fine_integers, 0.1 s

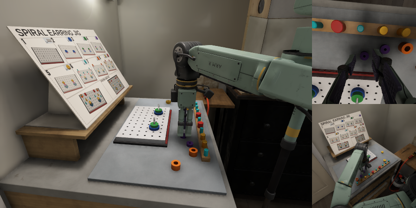R 584 68 46, 0 0 -100, -8 100 0, 36. Base. Camera 601 588 345, 14 -91 -38, -99 -14 -1
58388,6787,4570,-1285,31376,-28,3601,0,0,0

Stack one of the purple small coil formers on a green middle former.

58388,6787,3170,-1276,31381,-39,3602,-9,22,2
